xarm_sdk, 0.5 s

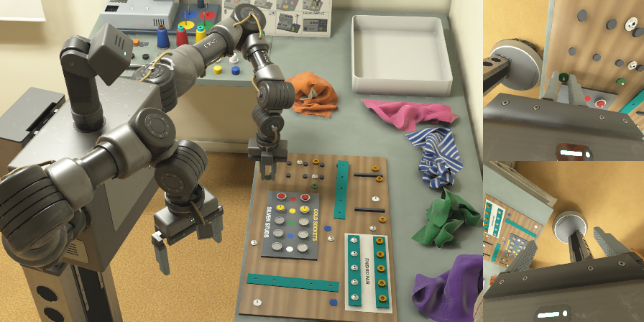R 372 -211 456, 0 0 -100, -50 -86 0, 110. L 298 452 49, 0 0 -100, 97 24 0, 19. Base. Camera 790 -994 1452, -28 70 -66, 94 35 -3
right.set_servo_cartesian([371.7, -211.3, 456.3, -180.0, -0.2, -30.3])
right.set_gripper_position(850)
left.set_servo_cartesian([298.4, 451.8, 49.0, 179.9, 0.1, 104.0])
left.set_gripper_position(147)
base.move(0.0, 0.0, 0.0)

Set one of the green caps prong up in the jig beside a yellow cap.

right.set_servo_cartesian([372.0, -211.8, 456.0, -179.9, -0.2, -30.3])
left.set_servo_cartesian([346.0, 367.7, 72.7, 180.1, 0.0, 103.9])
left.set_gripper_position(123)
base.move(0.1, 0.0, 0.0)
